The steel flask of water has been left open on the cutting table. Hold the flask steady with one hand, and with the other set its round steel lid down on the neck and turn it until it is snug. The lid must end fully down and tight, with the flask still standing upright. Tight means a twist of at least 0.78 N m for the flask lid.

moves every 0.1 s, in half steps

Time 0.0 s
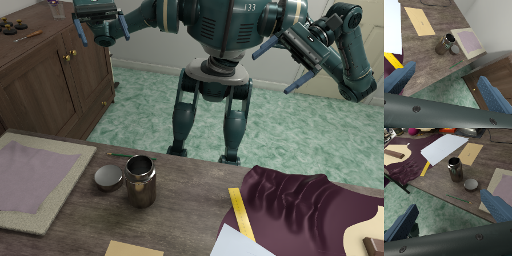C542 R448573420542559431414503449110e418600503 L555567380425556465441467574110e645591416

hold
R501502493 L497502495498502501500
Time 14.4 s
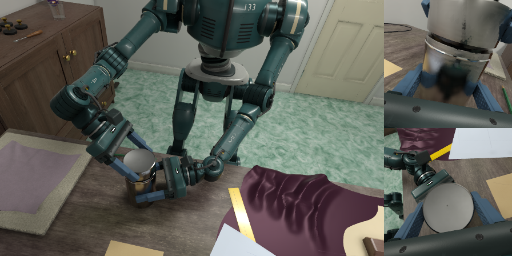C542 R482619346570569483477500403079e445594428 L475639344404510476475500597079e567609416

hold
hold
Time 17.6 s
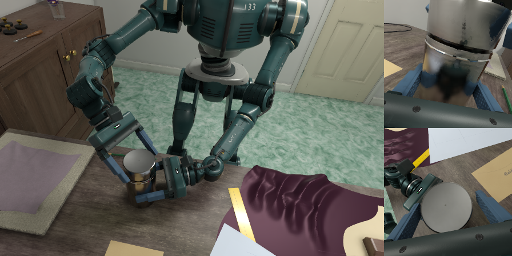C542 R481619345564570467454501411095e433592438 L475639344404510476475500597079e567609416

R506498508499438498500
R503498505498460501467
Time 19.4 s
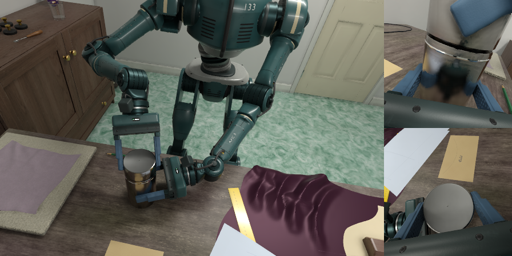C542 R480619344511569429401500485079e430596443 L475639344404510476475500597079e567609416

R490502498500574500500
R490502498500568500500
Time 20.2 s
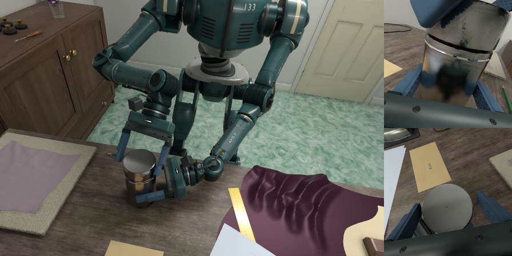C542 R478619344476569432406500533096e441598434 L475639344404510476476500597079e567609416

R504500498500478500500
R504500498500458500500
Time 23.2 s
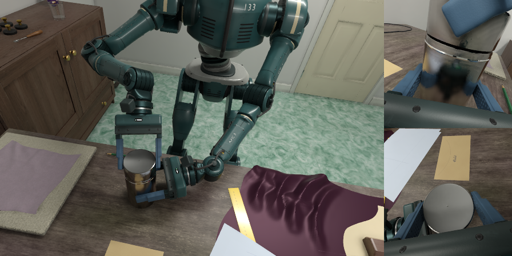C542 R479620344504570428400500495079e430594441 L475639344404510476475500597079e567609416

R490502498500572500500
R493502499500556500500
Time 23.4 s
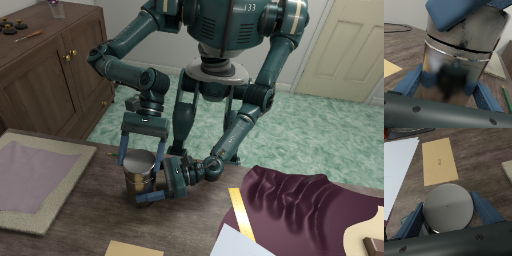C542 R479620344485570430402500520079e436597437 L475639344404510476476500597079e567609416

R496500500500538500500e528498475
R496500500498520501500
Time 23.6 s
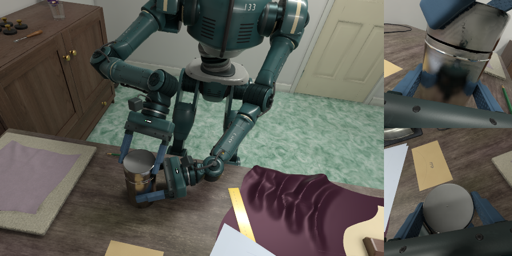C542 R478620344477570432405500532079e439597434 L475639344404510476476500597079e567609416

hold
hold
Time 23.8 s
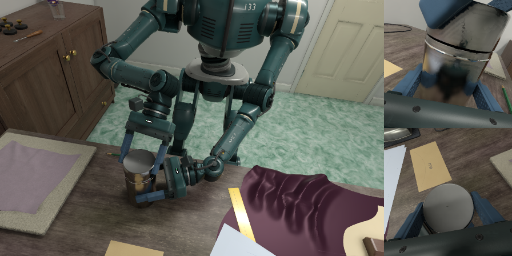C542 R478620344477570432406500533079e440596433 L475639344404510476476500597079e567608416

R499500498500500500516
hold
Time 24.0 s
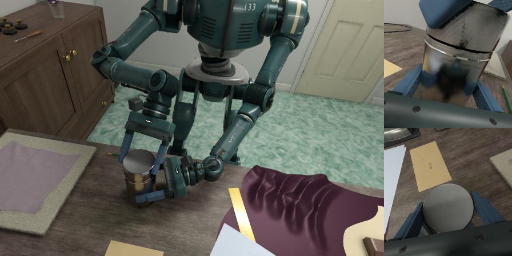C542 R478620344477570432406500533079e440596433 L475639344404510476476500597079e567608416

hold
hold
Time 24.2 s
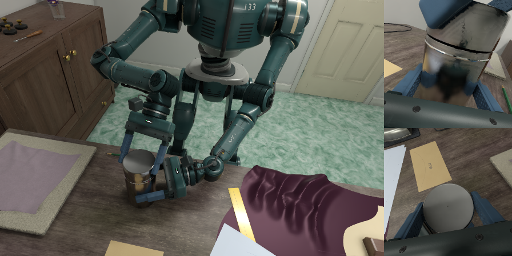C542 R478620344477570432406500533079e440596433 L475639344404510476476500597079e567608416

hold
hold
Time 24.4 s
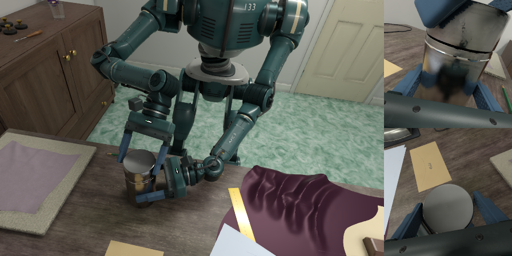C542 R478620344477570432406500533086e440596433 L475639344404510476476500597079e567608416

hold
hold
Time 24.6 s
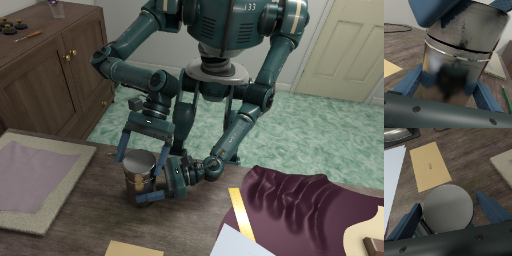C542 R478620343476570432406500533095e440596433 L475639344404510476476500597079e567609416

R501502502500498500500
R503502501500484500500
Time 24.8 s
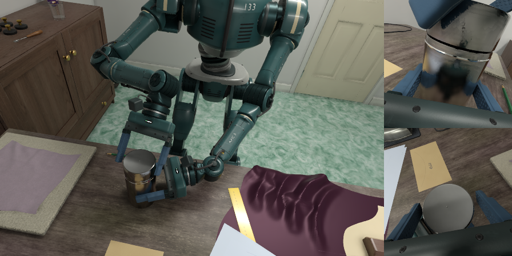C542 R478620344477570432405500532095e440596434 L475639344404510476476500597079e567608416

R504500498500466500500
R504500498500442500500
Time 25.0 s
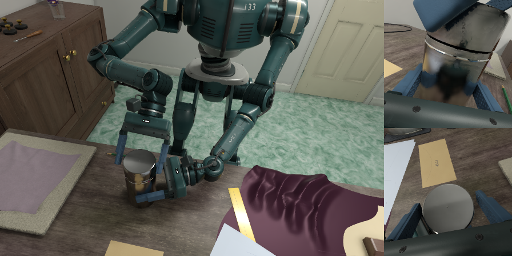C542 R479620343490570429401500514095e437596436 L475639344404510476476500597079e567609416

R506502499500422500500
R507500501500418500500
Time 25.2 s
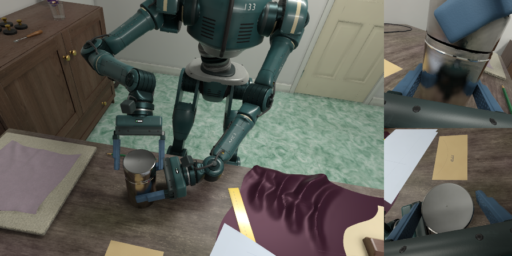C542 R480620344512570429401500484095e430593441 L475639344404510476475500597079e567609416

R507498501500422500500
R507498501500426500500
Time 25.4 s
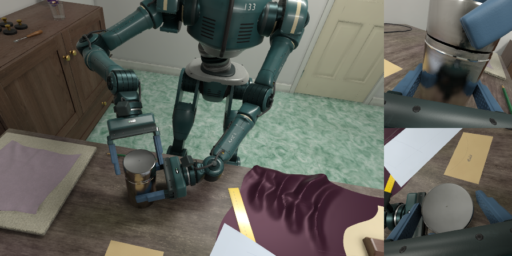C542 R480620344531570436410500456095e427590443 L475639344404510476475500597079e567608416

R506498504499428498500
R505498504500426500500
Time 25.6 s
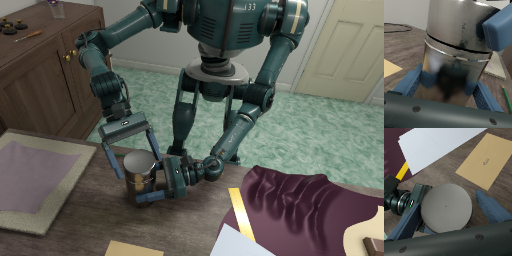C542 R480620344547570446425500434095e426588443 L475639344404510476475500597079e567609416

R507500505500422500500
R508498507499420498500
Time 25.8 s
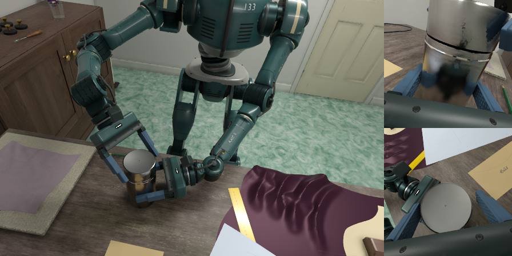C542 R481620345561570463448500415095e429588439 L475639344404511476475500597079e567609416

R506498508499432498500
R505498506499450498467
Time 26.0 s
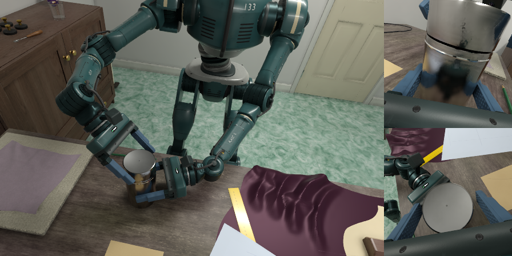C542 R481620345568569475465500406095e434587433 L475639344404510476475500597079e567609416

R502500504500472500500
hold
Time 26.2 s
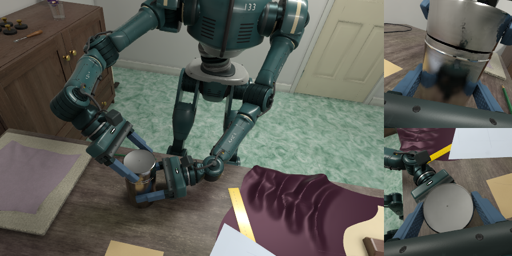C542 R482619346571569484477500403080e438585429 L475639344404510476475500597079e567609416

R500502500
hold
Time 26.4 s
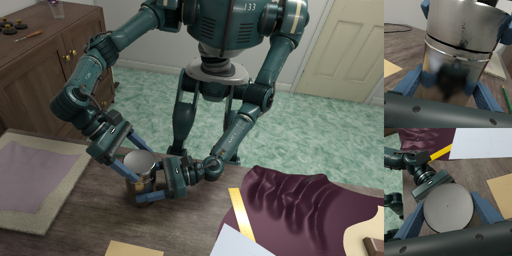C542 R482619346571569484477500403079e438585429 L475639344404510476475500597079e567608416

R499502498501510502500
R498502496499524503500
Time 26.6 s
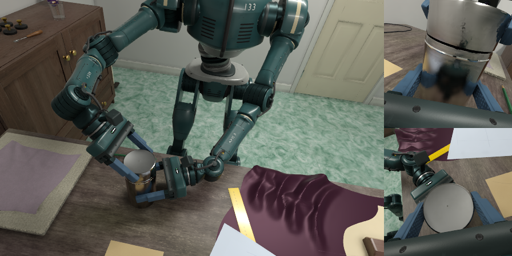C542 R482619346570569482474501403079e437586430 L475639344404510476476500597079e567608416

R497502495498540501500
R495502494500552500500
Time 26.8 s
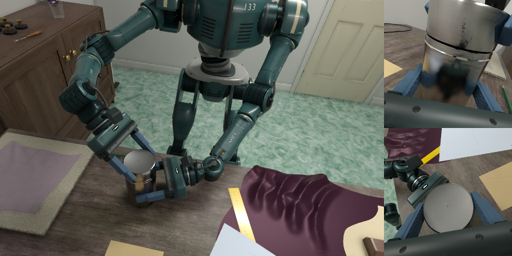C542 R482619345565569469456501410079e433587434 L475639344404510476476500597079e567608416

R495502494501556502500
R495502494501556502500
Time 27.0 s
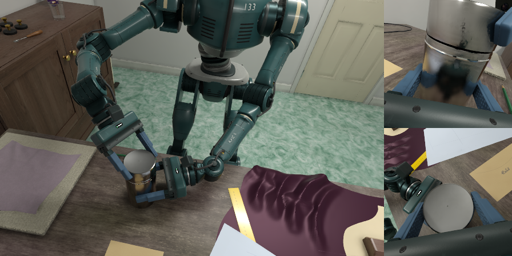C542 R481619345559569459442501418079e429588439 L475639344404510476475500597079e567608416

R495502494500558500500
R493502495500558500500
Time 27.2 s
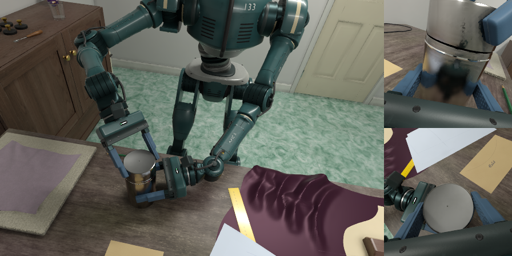C542 R481620344546569444422501437079e426587443 L475639344404510476475500597079e567608416

R493502495500550500500
R494502496500542500500
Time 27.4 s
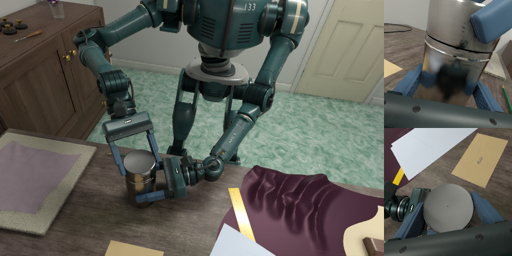C542 R481620344535569437412501452079e425587444 L475639344404510476476500597079e567608416

R495502496501532502500
R496502497501524502500
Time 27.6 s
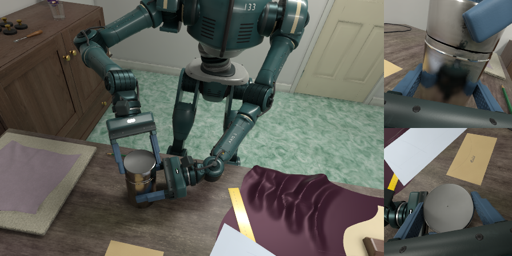C542 R481620344529569434408501460079e425587444 L475639344403510476476500597079e567608416

R495502498500522500500
R494502496500522500500
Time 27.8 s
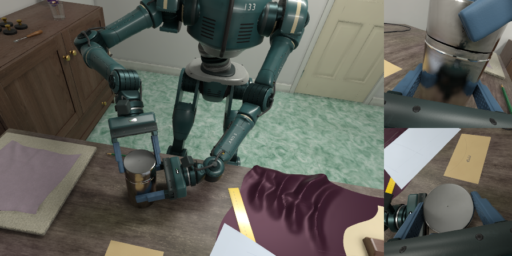C542 R480620344524569432406501467079e425588443 L475639344403510477477500597079e567608416

R494502496501522502500
R494502496500522500500
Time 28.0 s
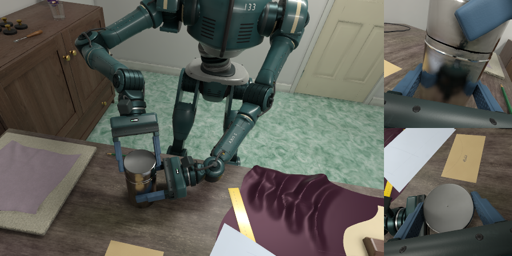C542 R480620344520569431404501473079e426588443 L475639344403511477477500597079e567608416

R494502496500520500500
R494502496501516502500
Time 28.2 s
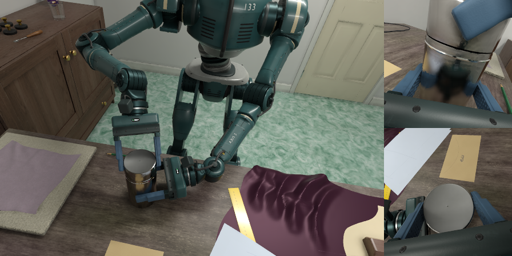C542 R480620344518569430403501476079e427589443 L475639344403511477477500597079e567607416

R494502496501512502500
R494502496501510502500
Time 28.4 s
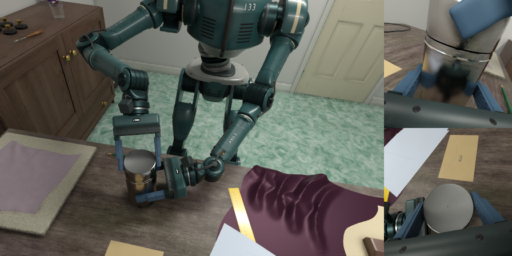C542 R480620344516570430402501479079e427589442 L475639344403511477477500597079e567608416

R494502496501512502500
R494502496501512502500
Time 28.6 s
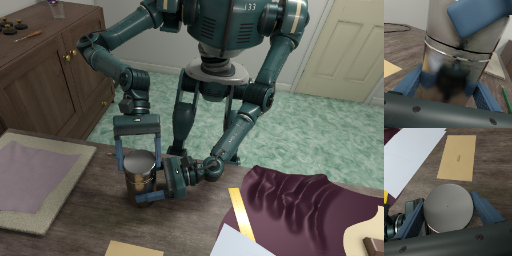C542 R480620344513570429402501483079e427589442 L475639344403510476476500597078e567608416

R495502498500514500500
R495502498501518502500
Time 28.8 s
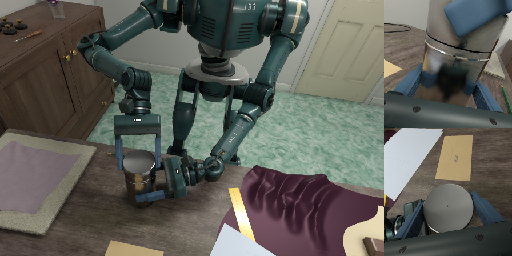C542 R479620344510570429401501487079e428590441 L475639344403510477476500597077e567608416

R496502497501522502500
R496502497500522500500
